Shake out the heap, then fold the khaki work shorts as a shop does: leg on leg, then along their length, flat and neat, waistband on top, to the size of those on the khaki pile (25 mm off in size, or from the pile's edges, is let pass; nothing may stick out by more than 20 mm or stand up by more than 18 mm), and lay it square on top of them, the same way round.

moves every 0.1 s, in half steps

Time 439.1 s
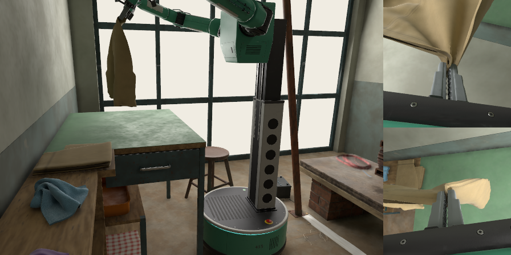C514 R388455698459575448453531582003e481436785 L412456616437575522504531405004e509432537

R463502486502502506500 L464502476496498506500e489502511
R453502481501500508500 L454504473e485504515
R447504476499500508500 L448506471496498506500e481506519
R445506476499502508500 L446508470496498506500
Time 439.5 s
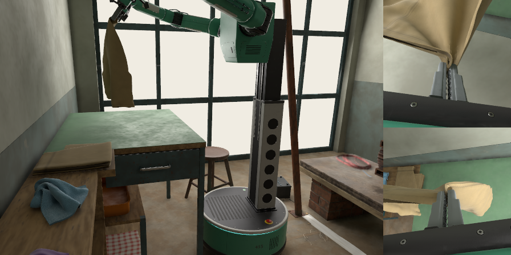C514 R378456694456573448452530582003e476437778 L402457612435573520504530405004e507432540

R445506476499502508500 L448508472496500506500
R451506479499502508500 L452508475496500506500
R459510481 L457510477498498506500
R469510486499500508500 L469512482498498506500
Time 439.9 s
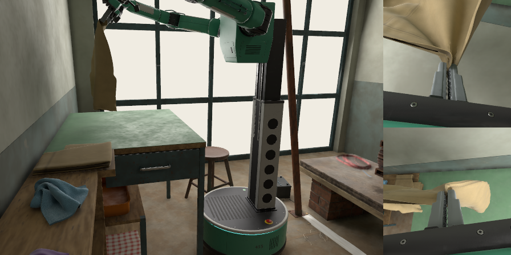C514 R367459689453571447451529582003e471439769 L390460608432571519503528404004e503435544

R481512491499500508500 L481514489498498506500
R494520498 L494520494
R502526502e494510494 L502526498
R506536504 L506538500498500502500
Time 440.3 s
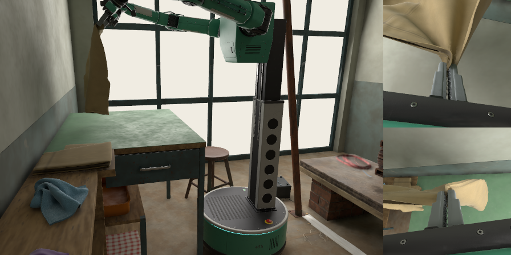C514 R364464689451569447450528582003e470442768 L387465608431570518503528404004e502438544

R508542505 L508546501
R510548505 L508548501
R508542507 L510542501
R509536511 L510536505
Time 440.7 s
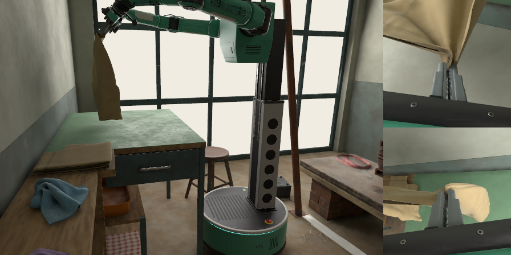C514 R365474690451569447450528582003e470446771 L388475609430569518502527404004e501442543

R509528513502500500500 L510530507500498498500
R509526515502500498500 L511526513
R509524519 L511526515
R511522523500500498500e503510508 L509524517498500498500
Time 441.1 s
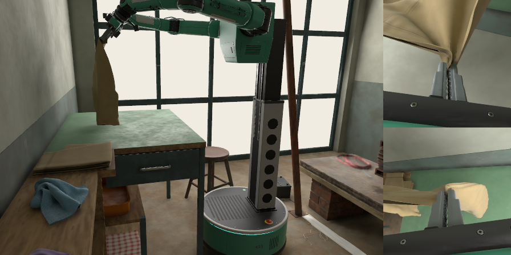C514 R366480693451570448451528583003e472450774 L389481613431570518503528404004e500445544

R510520525e505508510 L511522519
R510520525 L513520521500500498500
R513522523502500498500 L513522519
R515522521 L515522517500500498500
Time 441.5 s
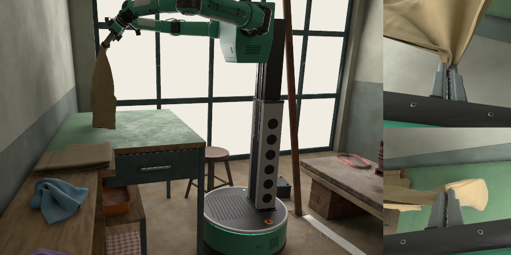C514 R367485699452571448451528583003e474451777 L391486618432571519503528404004e499446546

R517522519 L517524515
R519524519500500498500 L521526515500498498500
R523528518 L523528514500498498500
R527530518502500498500 L527530514500500496500
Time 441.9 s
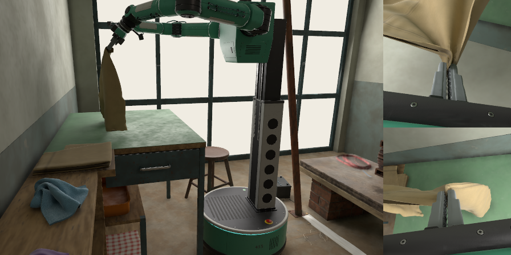C514 R371491703454571448451529583003e476454782 L394492622433572519504528404004e498449547

R529530518502500496500 L529532514
R525522514 L525526510498500496500
R519516509500500498500 L520518505
L512506499500498498500
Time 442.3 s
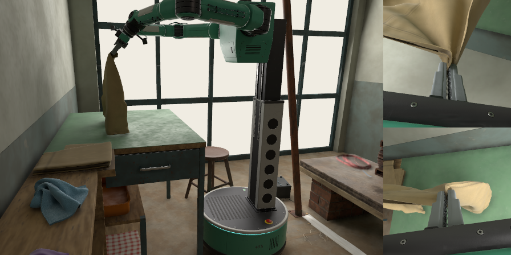C514 R375496707455573448452529583003e479456786 L398498626435573519504528404004e498451547

hold
R504496496502500500500
hold
hold
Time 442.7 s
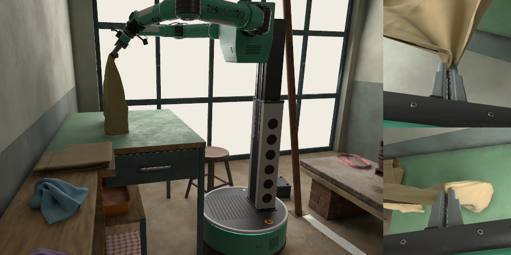C514 R375497707455573449452529583003e479456786 L398498626435574519504529404004e498451547

hold
hold
hold
hold
hold
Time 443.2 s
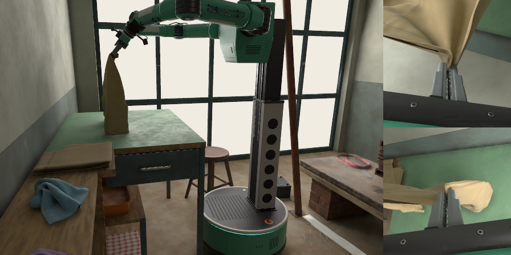C514 R375497707455573449452529583003e479456786 L398498626435574519504529404004e498451547

hold
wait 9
R502500506 L504500504
R501504516e498502498 L501506514
R500510530e504504504 L500512528
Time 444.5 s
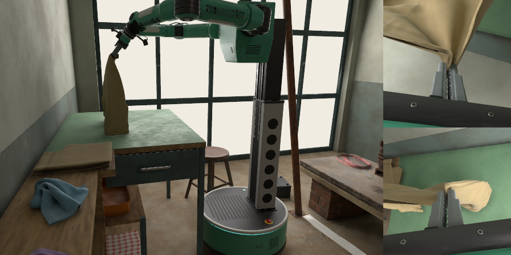C514 R375498709455573449452529583003e480456787 L398500629435574519504529404004e497451548

R497514538e502510504 L497514538500500500500
R497516542e504514504 L497514542
R497512540500500500500 L497514540500500502500
R501510538 L501514538
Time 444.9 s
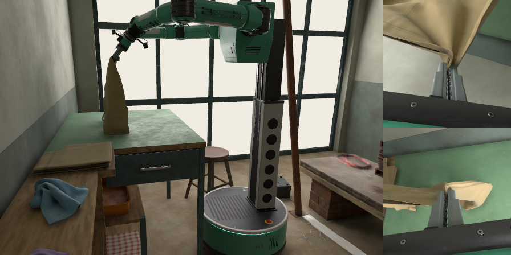C514 R374502718456573448452529583003e482458789 L397503638435573520504529404004e493453555

R504510536 L502510534
R504510536 L504508532500500500500
R502508536 L504510534
R502508534 L504510532
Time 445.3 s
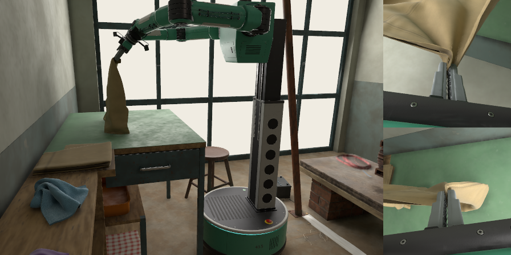C514 R374504726456573448452529583003e484460792 L397506646435573520504529404004e490455561

R502506530 L502508528
R503504522 L503506520e490498523
R503500514 L505502512e493496518
R506498506 L506498504e497502508
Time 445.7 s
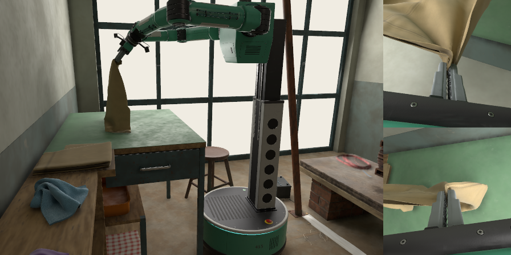C514 R373506731456573448452529583003e486462794 L397507651435573520504529404004e488455565

hold
hold
R502496498
hold
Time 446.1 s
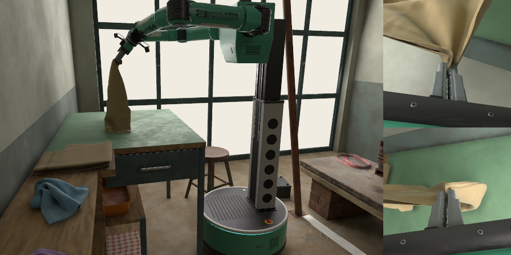C514 R373506731456573448452529583003e486462794 L397507651435573520504529404004e488455565

hold
hold
hold
hold
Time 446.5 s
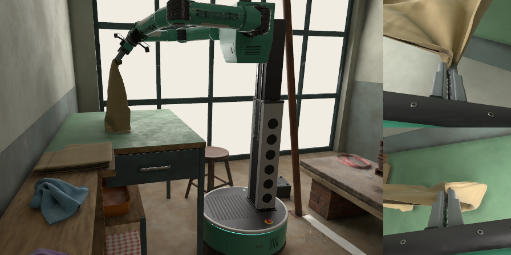C514 R373506731456573448452529583003e486462794 L397507651435573520504529404004e488455565

hold
hold
hold
hold
hold
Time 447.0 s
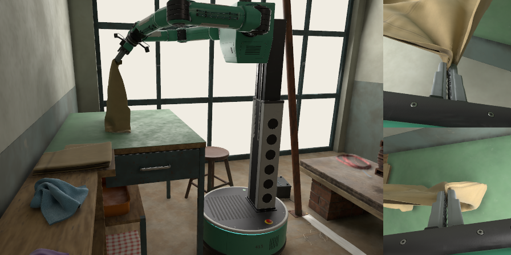C514 R373506731456573448452529583003e486462794 L397507651435573520504529404004e488455565

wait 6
R512496507502500498500e498496498 L510498505500500498500
R519496515e506490506 L519498513
R532496528500500498500 L532496528500500498500
R542496539500500496500 L542496539500500496500
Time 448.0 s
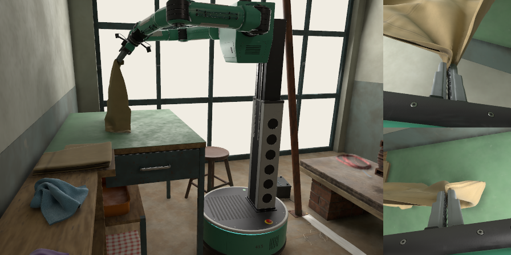C514 R377506734457574449453530583003e488460797 L400508654436574520504530405004e487455566

R549494547 L549494545500500496500
R555496548502500496500 L555496546502500496500
R557496542 L556498540
R558494536500500496500 L556498534500500496500
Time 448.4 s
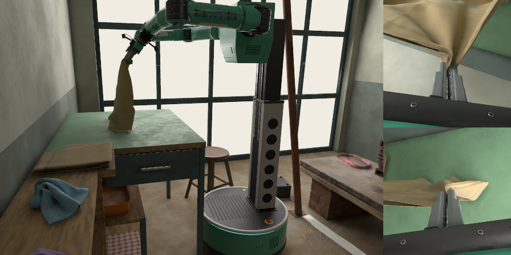C514 R387506744458576450453530583003e498460805 L410507664438575521505530405003e486454570

R558494528500500496500 L558496526500500496500
R561494522502500494500 L561494522502500496500
R565494520502500494500 L565494518502500494500
R569492519500500494500e544490529 L567494516500500494500
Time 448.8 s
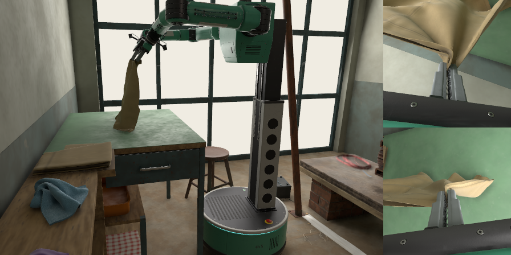C514 R399506749461578450455531584003e508460812 L422507670440577522506531405003e486453570

R573490519500500494500 L571492517500500494500
R573490519 L573492519502500494500
R569490517502498494500 L569492515
R565490514502498494500 L563492512500500496500
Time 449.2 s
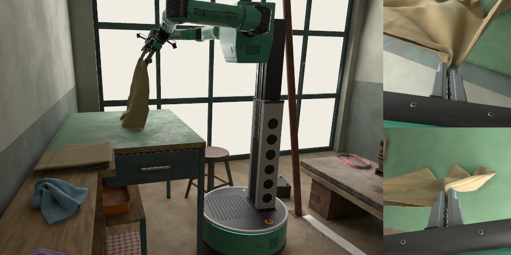C514 R413504754464579451456532584003e520458818 L437506674443579523507532406003e486452570

R557490510502500494500 L555492510500500494500
R550492507500500494500 L548494507500500494500
R536494504500500494500 L536496504502500494500
R524496504502500496500 L526496502502500494500
